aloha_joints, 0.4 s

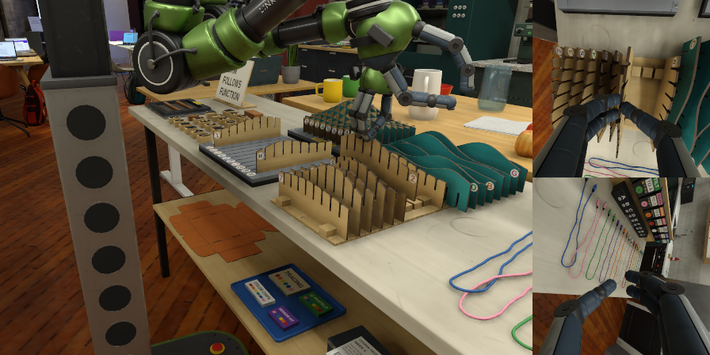R joints 47 -17 142 0 -111 -1, 336 -489 286, 57 -58 -59, 41 -42 81, 12, tips 0 -15 145, 12 14 147, -12 14 147. L joints -54 23 77 -27 -87 -121, 425 -190 144, -17 2 -98, 98 14 -17, 0, tips 0 7 144, 12 -8 146, -12 -8 146. Torso joints 816. Base. Camera -100 -905 381, 35 86 -36, 92 -38 -1
[-0.935, 0.408, 1.352, -0.480, -1.527, -2.116, 0.00, 0.000, 0.007, 0.144, 0.012, -0.008, 0.146, -0.012, -0.008, 0.146, 0.817, -0.292, 2.479, 0.007, -1.941, -0.016, 0.09, 0.000, -0.015, 0.145, 0.012, 0.014, 0.147, -0.012, 0.014, 0.147, 0.816, 0.000, 0.000, 0.000]

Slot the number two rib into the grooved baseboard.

[-0.932, 0.413, 1.446, -0.478, -1.617, -2.145, 0.00, 0.000, -0.017, 0.129, 0.012, 0.012, 0.135, -0.012, 0.012, 0.135, 0.818, -0.292, 2.480, 0.007, -1.941, -0.016, 0.10, 0.000, -0.016, 0.146, 0.012, 0.014, 0.147, -0.012, 0.014, 0.147, 0.816, 0.000, 0.000, 0.000]
